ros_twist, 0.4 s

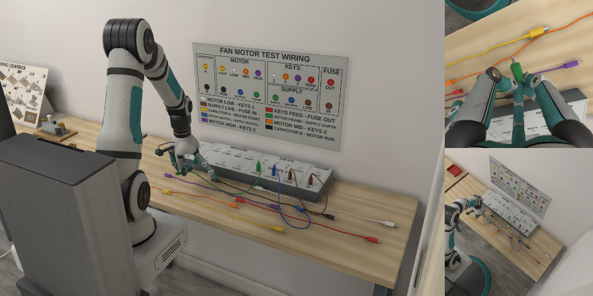R 503 141 73, 1 -1 -100, 96 27 1, 0, tips 0 -4 132, 9 -3 147, 6 6 134, -5 5 133, -112 -36 129. Base. Camera -489 -626 814, 75 47 -46, 51 -86 -5

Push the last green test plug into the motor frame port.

twist: {linear: {x: 0.086, y: -0.114, z: 0.101}, angular: {x: -0.41, y: -0.44, z: -0.70}}
gripper: {position: 0.005}
thumb: {thumb_x: 0.000, thumb_y: 0.000, thumb_z: 0.000}
index: {index_x: -0.018, index_y: 0.004, index_z: -0.012}
middle: {middle_x: 0.000, middle_y: 0.000, middle_z: 0.000}
ring: {ring_x: 0.000, ring_y: 0.000, ring_z: 0.000}
little: {little_x: 0.000, little_y: 0.000, little_z: 0.000}
cmd_vel: {linear: {x: 0.000, y: 0.000}, angular: {z: 0.000}}
